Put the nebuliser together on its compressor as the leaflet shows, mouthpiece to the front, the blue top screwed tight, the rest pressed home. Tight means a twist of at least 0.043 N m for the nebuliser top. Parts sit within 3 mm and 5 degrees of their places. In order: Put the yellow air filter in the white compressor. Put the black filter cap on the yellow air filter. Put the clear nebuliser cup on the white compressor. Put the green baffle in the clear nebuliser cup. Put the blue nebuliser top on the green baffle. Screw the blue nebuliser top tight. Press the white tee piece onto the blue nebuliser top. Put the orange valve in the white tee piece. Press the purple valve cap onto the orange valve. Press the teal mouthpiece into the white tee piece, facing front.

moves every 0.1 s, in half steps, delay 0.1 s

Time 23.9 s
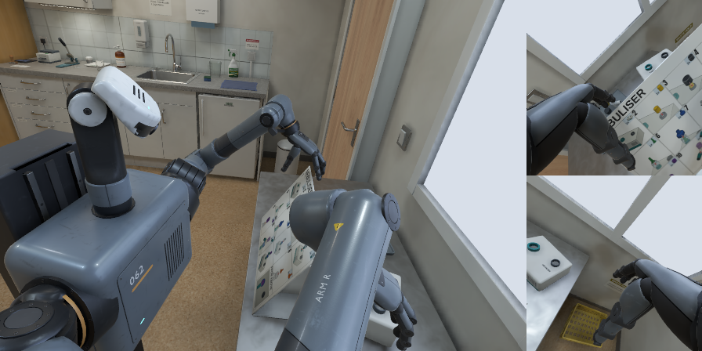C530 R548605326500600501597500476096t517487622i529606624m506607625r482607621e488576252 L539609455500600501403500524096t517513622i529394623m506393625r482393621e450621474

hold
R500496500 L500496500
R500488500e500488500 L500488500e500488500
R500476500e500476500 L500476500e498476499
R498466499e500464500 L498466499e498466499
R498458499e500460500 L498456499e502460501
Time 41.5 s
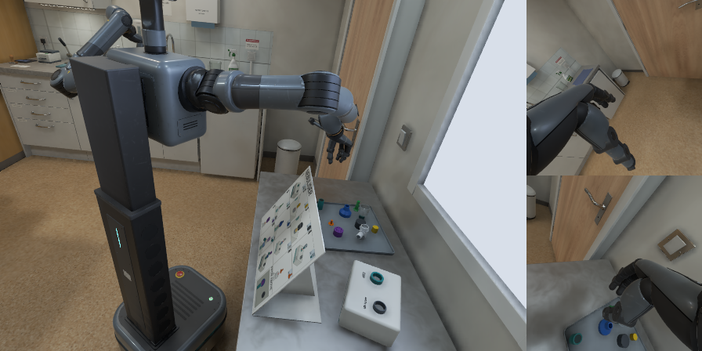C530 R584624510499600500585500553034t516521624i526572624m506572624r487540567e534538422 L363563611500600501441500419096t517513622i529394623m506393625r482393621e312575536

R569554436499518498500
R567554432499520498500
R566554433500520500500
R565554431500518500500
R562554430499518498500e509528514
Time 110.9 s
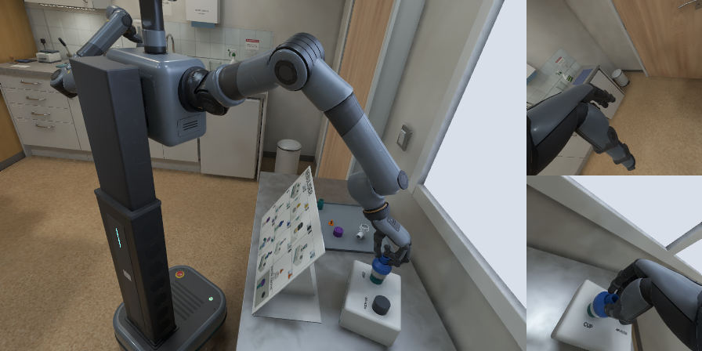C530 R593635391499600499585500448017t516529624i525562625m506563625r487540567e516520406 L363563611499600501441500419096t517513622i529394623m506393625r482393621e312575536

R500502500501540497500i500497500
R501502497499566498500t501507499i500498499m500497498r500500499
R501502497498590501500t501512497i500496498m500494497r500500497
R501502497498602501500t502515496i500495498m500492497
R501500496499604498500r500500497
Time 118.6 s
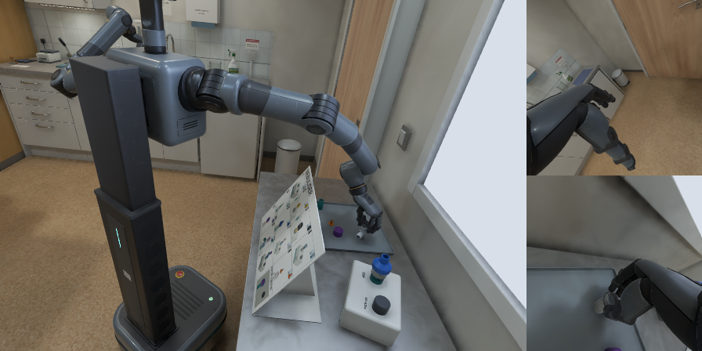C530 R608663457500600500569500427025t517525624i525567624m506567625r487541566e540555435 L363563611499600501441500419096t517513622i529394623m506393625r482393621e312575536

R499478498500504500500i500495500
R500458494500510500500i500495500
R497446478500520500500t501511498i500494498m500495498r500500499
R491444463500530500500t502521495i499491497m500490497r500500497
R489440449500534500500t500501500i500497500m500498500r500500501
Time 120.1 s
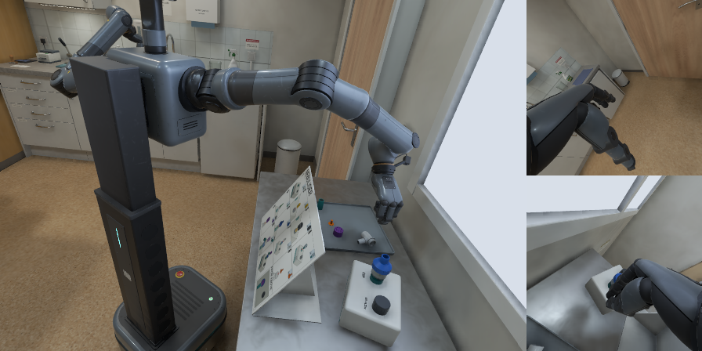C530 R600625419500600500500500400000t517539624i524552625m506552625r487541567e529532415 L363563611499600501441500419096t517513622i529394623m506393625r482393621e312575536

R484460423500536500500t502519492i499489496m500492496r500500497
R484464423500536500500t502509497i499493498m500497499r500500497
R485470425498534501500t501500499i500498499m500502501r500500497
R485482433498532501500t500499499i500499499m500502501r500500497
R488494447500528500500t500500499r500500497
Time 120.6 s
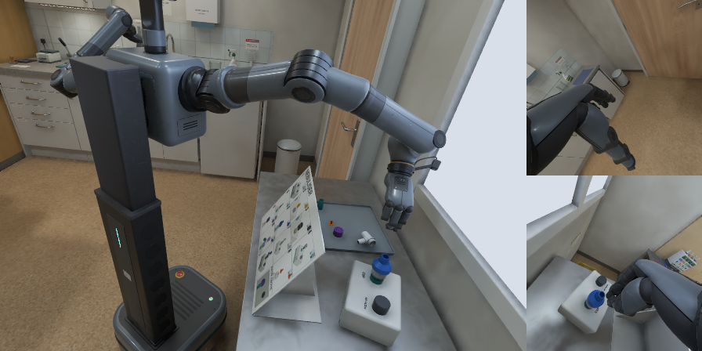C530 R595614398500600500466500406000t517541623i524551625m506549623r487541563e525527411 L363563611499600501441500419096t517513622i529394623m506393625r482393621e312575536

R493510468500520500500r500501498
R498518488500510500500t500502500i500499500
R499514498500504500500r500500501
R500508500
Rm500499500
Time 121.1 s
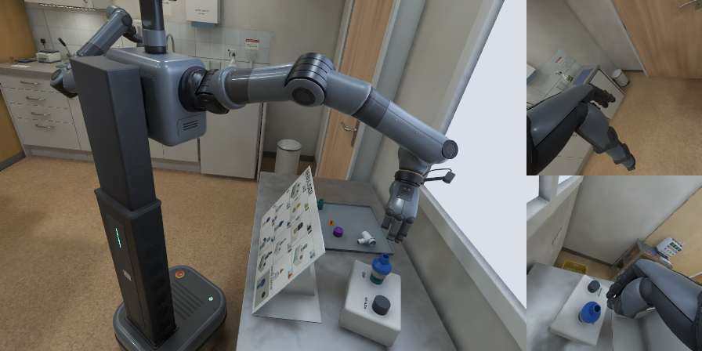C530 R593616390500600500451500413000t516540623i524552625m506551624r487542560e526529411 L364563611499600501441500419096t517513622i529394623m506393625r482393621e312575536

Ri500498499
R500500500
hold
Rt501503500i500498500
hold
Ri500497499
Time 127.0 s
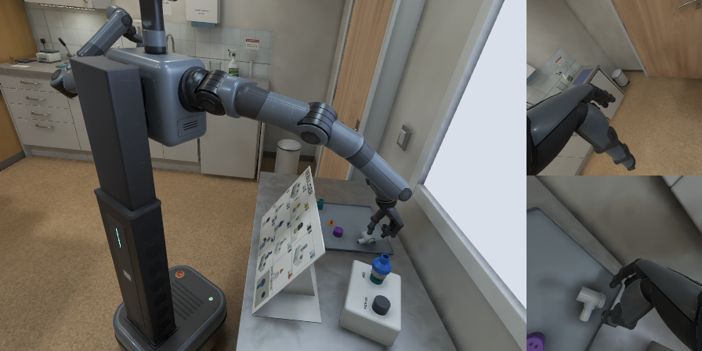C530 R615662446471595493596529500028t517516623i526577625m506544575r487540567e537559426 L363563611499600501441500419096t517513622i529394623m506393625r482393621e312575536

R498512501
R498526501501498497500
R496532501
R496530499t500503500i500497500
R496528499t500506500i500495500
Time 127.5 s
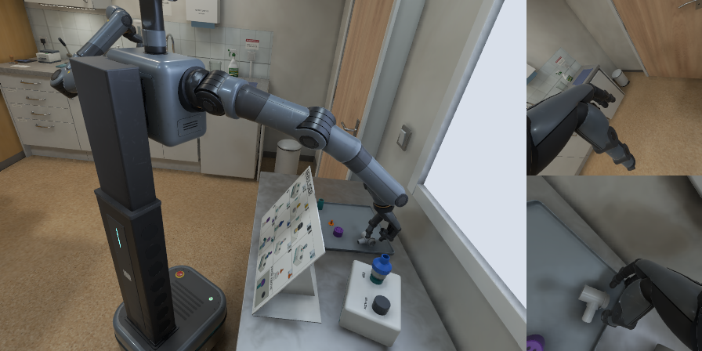C530 R615667446472596493596529501028t517516623i526577625m506544575r487540567e537562427 L363563611499600501441500419096t517513622i529394623m506393625r482393621e312575536

R493524498i500495500
R496514499500500500500t500504500i500495500
Rt500504500i500495500
Ri500495500
Rt500504500i500494500
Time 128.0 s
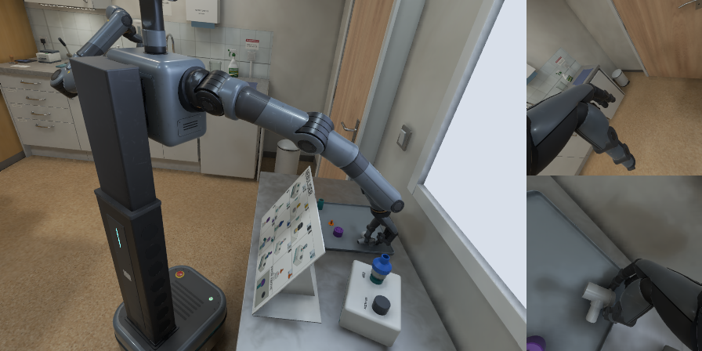C530 R614672446471596493596529501017t517523624i526569625m506544575r487540567e536566428 L363563611499600501441500419096t517513622i529394623m506393625r482393621e312575536

Rt500502499i500497499
Rt500507499i499493498m500500498r500500498
Rt501506499m500500497r500500497
Ri500495499
Rm500500497r500500497
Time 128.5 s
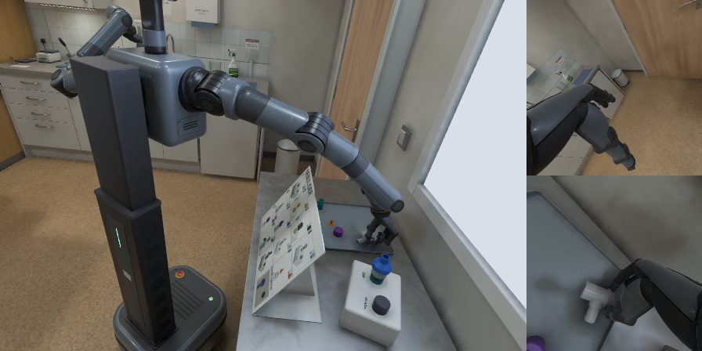C530 R614672446471596493596529501013t516525623i525566625m506544572r487541564e536566428 L363563611499600501441500419096t517513622i529394623m506393625r482393621e312575536

Rm500500497r500500497
Rm500500497
Rm500500497r500500497
R500496500
R500478500
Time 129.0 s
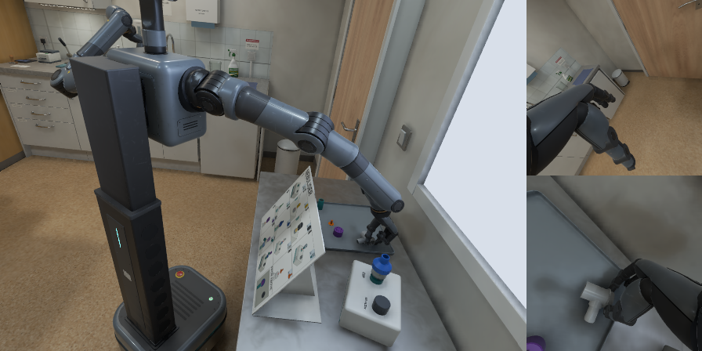C530 R614672446471596493596529501013t517525623i525566625m506544568r487541560e536566428 L363563611499600501441500419096t517513622i529394623m506393625r482393621e312575536

R499458504496498499500m500500498r500501499
R493452522487496494500
R482454540480494490500t501506499i500494499
R471456557475494488500t501507498i500493498m500500499r500501499
R464456567472494486500t501508498i499492498m500500498
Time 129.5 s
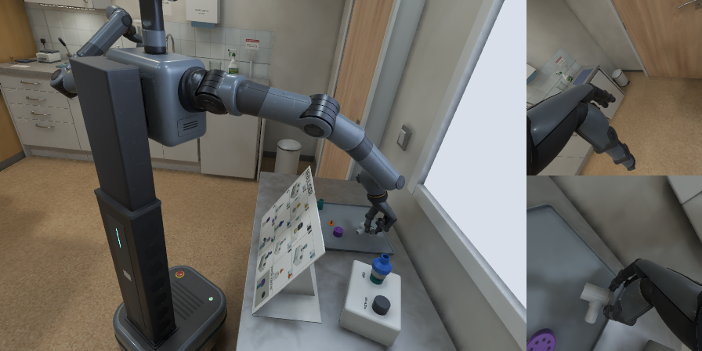C530 R611661451477596482597524501013t517525623i525566625m506544566r487542559e538554428 L363563611499600501441500419096t517513622i529394623m506393625r482393621e312575536

R459458571470492487500t501509498i499490497m500501498r500501498
R453462573470492487500t501511498i499489497
R448466577469492485500t502512497i499488496
R444470577469492485500
R440474578469492485500t503513497i499487496
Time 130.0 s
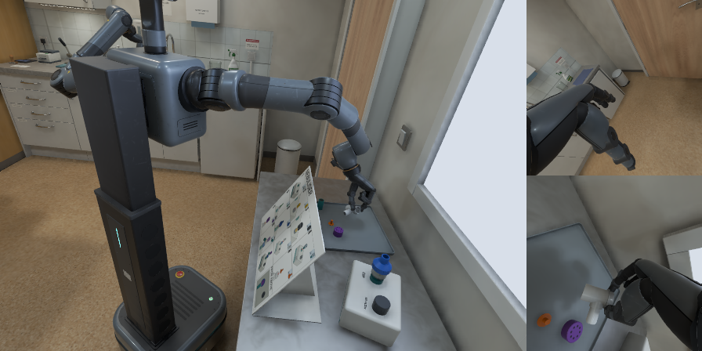C530 R599650470492589455599510504012t516526623i525565625m506545564r486543557e540544435 L363563611499600501441500419096t517513622i529394623m506393625r482393621e312575536

R435478575469494485500e512508564
R430484573470492487500e509508575
R427488570470492487500e507518580
R426492566469494485500
R422496563469492485500
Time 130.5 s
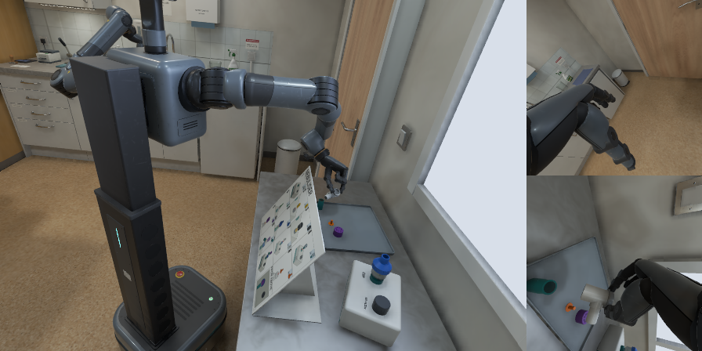C530 R581644489508573432600498510012t516526623i525565625m506545564r486543557e543547452 L363563611499600501441500419096t517513622i529394623m506393625r482393621e312575536

R420500557470492487500
R420504555472494486500
R418510550472494486500e467532607
R415516547470492487500t503511498i499490497e452526618
R416518544471492485500t503512498i499488497e438526619
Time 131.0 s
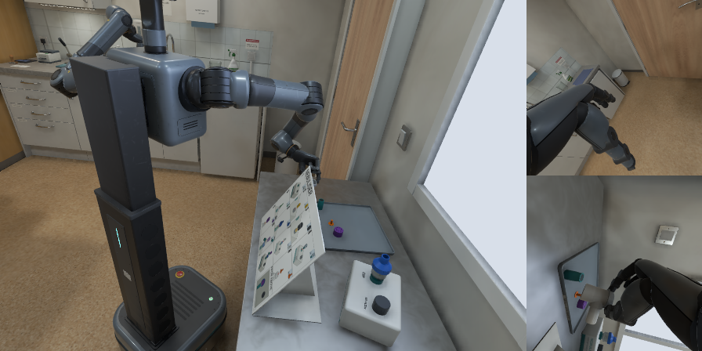C530 R559645503521550416598489518012t516526623i525565625m506545564r486543557e538556478 L364563611499600501441500419096t517513622i529394623m506393625r482393621e312575536

R416522540471492485500t503513497e427534608
R419526535472492486500i499487496e420548591
R421532528470494487500e409556578
R428538519472494486500t503510498i499489497e400560566
R444540515477492489500t503509498i499490497e403558550
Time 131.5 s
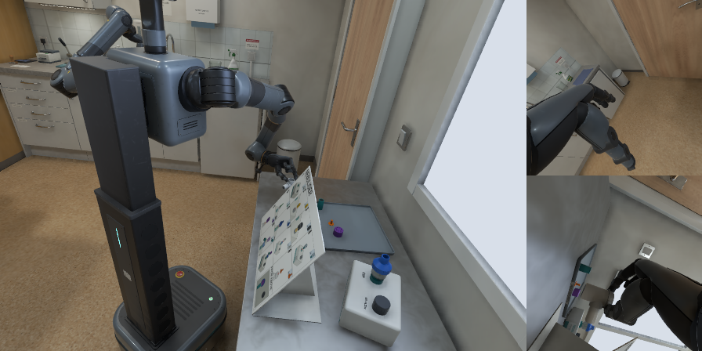C530 R537651513533520408594483529012t516527623i525565625m506545564r486543557e518567506 L363563611499600501441500419096t517513622i529394623m506393625r482393621e312575536

R465534510483494493500t503511498i499489497e427548527
R484528503490496495500t502509498i499490497
R496518499t501508498i499492497
R499510498t501505499i499494498
Rm500499501r500500501
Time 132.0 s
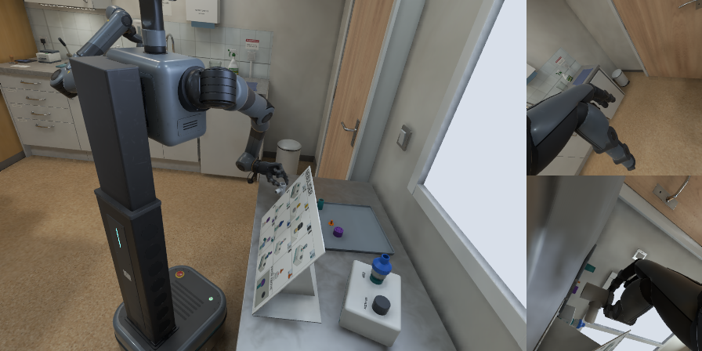C530 R531658514537508407592481535013t517526623i525565625m506545564r486543557e501579513 L363563611499600501441500419096t517513622i529394623m506393625r482393621e312575536

hold
Rt502506499m500499502
hold
hold
R501510502503500501500
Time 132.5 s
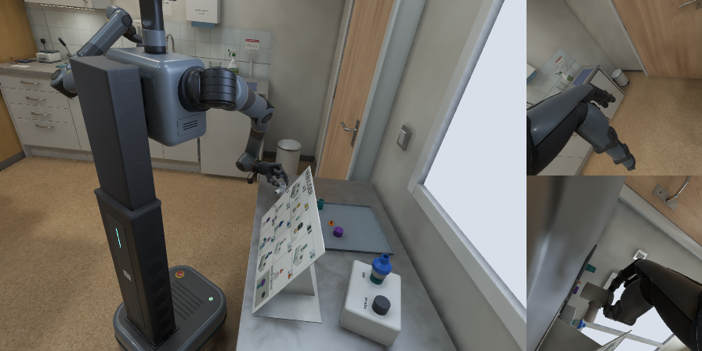C530 R531659514537508407592481535013t517525624i525565625m506544566r486543558e501579512 L363563611500600501441500419096t517513622i529394623m506393625r482393621e312575536

R499518503505500502500
R498520501505500502500
R500518500
R500518500e498520488
R500516500
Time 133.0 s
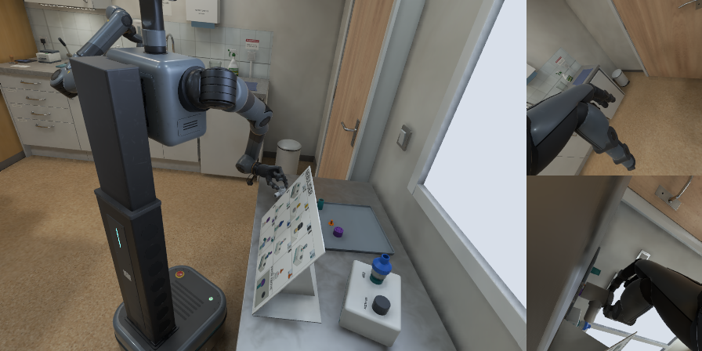C530 R531663514537511408592481534013t518525624i525565625m506544566r486543558e499582512 L363563611499600501441500419096t517513622i529394623m506393625r482393621e312575536

hold
R500502500
Rt500507499i500495499r500499501
hold
hold
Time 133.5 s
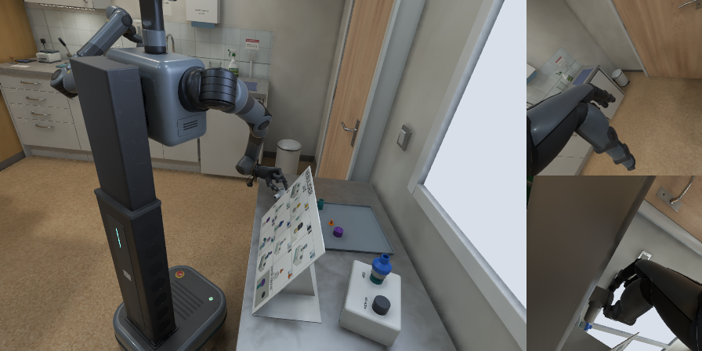C530 R531665515537511408592481534012t517526624i525565625m506544566r487542558e499585510 L363563611499600501441500419096t517513622i529394623m506393625r482393621e312575536

R500502500
R500506500
hold
hold
Ri499492498
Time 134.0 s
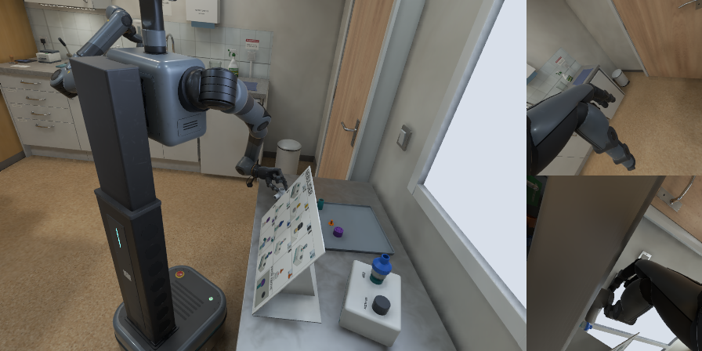C530 R531666515537511408592481534012t516526624i525566625m506544566r487542558e498586510 L363563611499600501441500419096t517513622i529394623m506393625r482393621e312575536

Rm500501499r500501499
hold
R502504499t502507498
R502506499t502509498i499491498m500500499r500500499
R499506498t503510498i499490497
Rt503511498i499489497m500500499
Rt503512497i499487496
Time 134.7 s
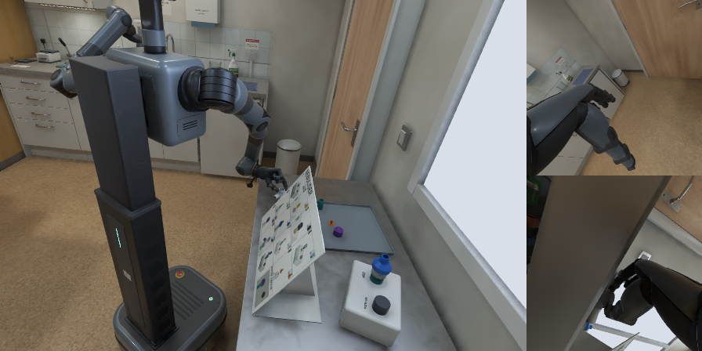C530 R531666515537511408592481534012t516526623i525565625m506545564r486543557e498586510 L363563611500600501441500419096t517513622i529394623m506393625r482393621e312575536

Rt504513497
Rt503510498i499490497
R500502500t501503499i500497499
R500500500t500499500i500501500
Rt500498500i500501500
Rt500498500i500502500
Rt500497500i500502500
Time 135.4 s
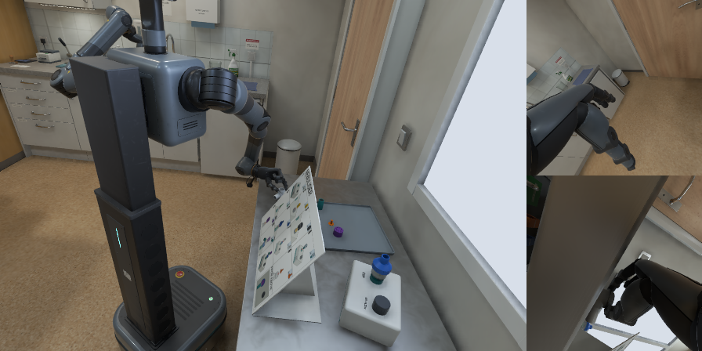C530 R531666515537511408592481534014t515525623i525567625m506545564r486542557e498586510 L363563611499600501441500419096t517513622i529394623m506393625r482393621e312575536

R501498502t501494500i501506500m500500502r500499502
R497490510t501489500i501511499m500499505r500499505
R492478520t501491500i501510500m500500506r500498506
R491460518m500500506r500499506
R496444512i500502500m500500505r500499505e520442521
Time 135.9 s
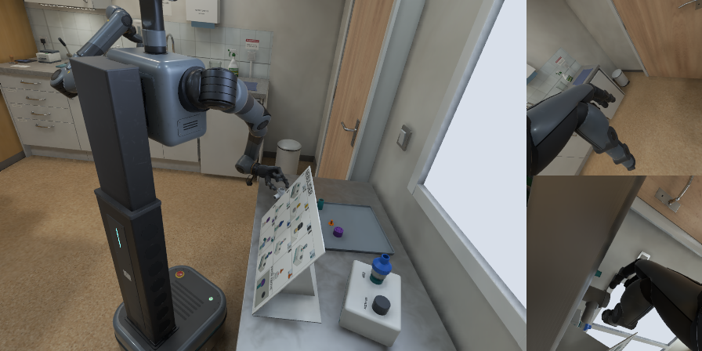C530 R530664517537511408592481534029t516515623i526577625m506544568r487541561e498584511 L363563611499600501441500419096t517513622i529394623m506393625r482393621e312575536

R498436507m500499504e517432524
R499438504m500499503e512434521
R499452503500502500500m500500502r500500501e506452517
R499466503
R499482503
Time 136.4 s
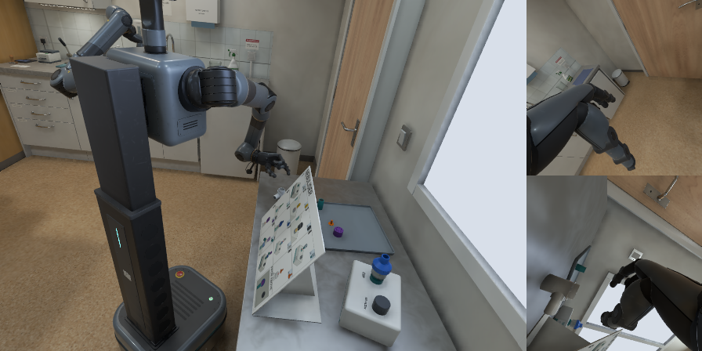C530 R529648519537512408592481534032t516513623i526579625m506543574r487540566e502568517 L363563611499600501441500419096t517513622i529394623m506393625r482393621e312575536

R501494502
hold
hold
hold
Rt500497501i500504501m500500504
Rt500490501i501513501m500505522
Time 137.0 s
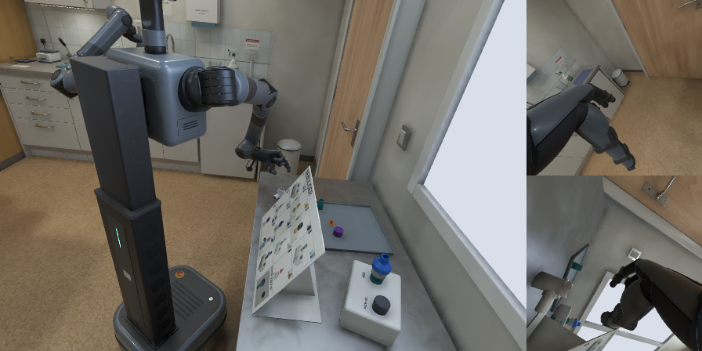C530 R529646519536512408592481534032t516513623i526579625m506544575r487540567e503566517 L363563611499600501441500419096t517513622i529394623m506393625r482393621e312575536

Rt500481500i502521500m500524541
Rt501478498i502520498m500555543
Ri501514497m500556526
Rm500537507
Rm500516499
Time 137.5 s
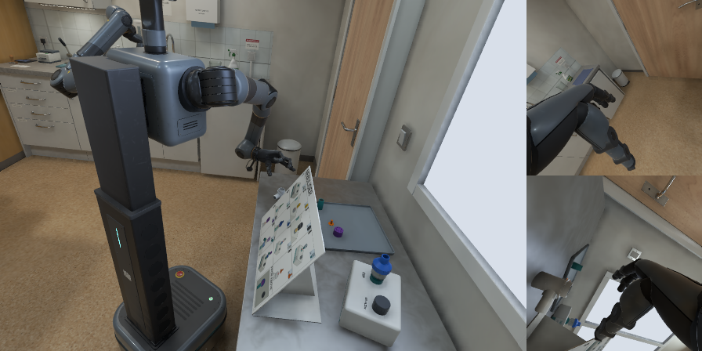C530 R529646519536512408592481534091t517490623i529603624m506591625r487540567e503566517 L363563611499600501441500419096t517513622i529394623m506393625r482393621e312575536

hold
R499500498501500502500t500502500i499493501m500496500
R501502496508500506500t500507501i499487501m500489500
R504502492518502509500t500511501i499485501m500487500
R505502490523502511500t500515501i499487500m500488500
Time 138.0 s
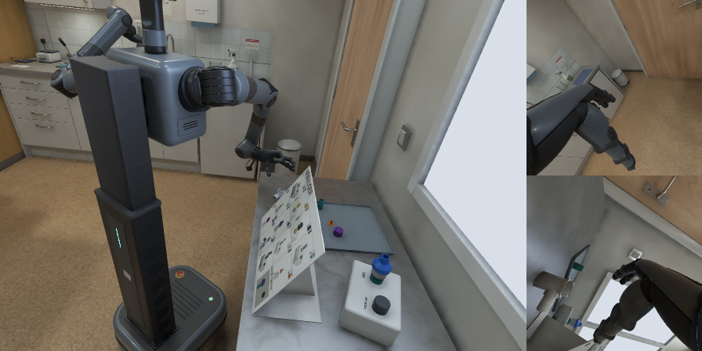C530 R529646519536515408592482534092t517491623i528599625m506600624r487540567e504564517 L363563611499600501441500419096t517513622i529394623m506393625r482393621e312575536

R505500490527502512500t500514500i499488500m500488500
R505500490530504513500t500513500i499488500m500488500
R505500490528504514500t500514500i499490500m500488500
R504502492528504514500t500506500i500495500m500495500
R502502493530504513500t500504500i500497500m500495500
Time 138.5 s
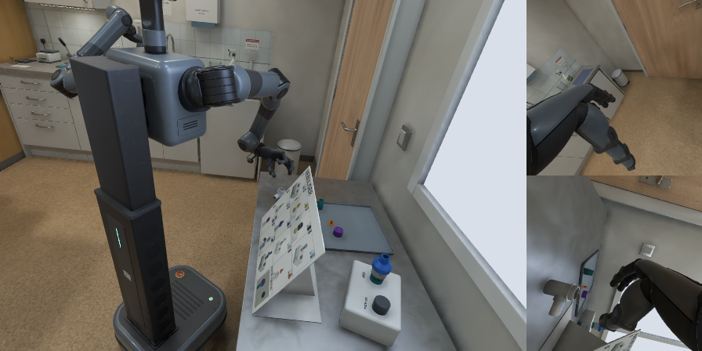C530 R530647516531541414595485527052t517511623i526579625m506581624r487540567e514554513 L363563611500600501441500419096t517513622i529394623m506393625r482393621e312575536

R502502493527504512500t499503500
R502502495527502512500
R502502495529502511500t500503500i500498500
R504502492529504511500t500501500i500499500
R503504490529504511500t500503500i500498500m500498500
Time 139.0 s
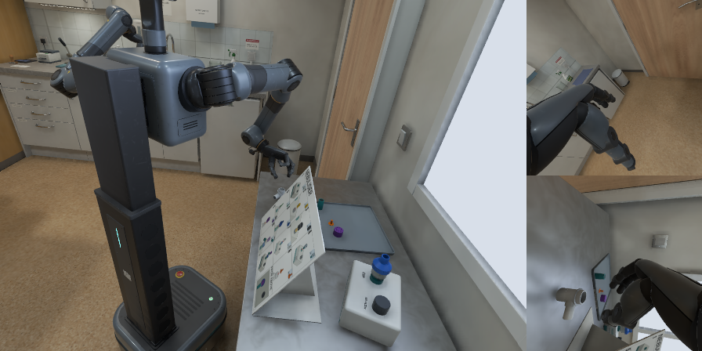C530 R530649516523566429597489521042t517517623i526576625m506576624r487540567e522544505 L363563611500600500441500419096t517513622i529394623m506393625r482393621e312575536

R504504492529502511500t500501500i500501500m500499500
R502502493529502509500i500501500
R501504491529504509500t500499500m500501500
R503506490531504510500
R504506492531502510500e529490450
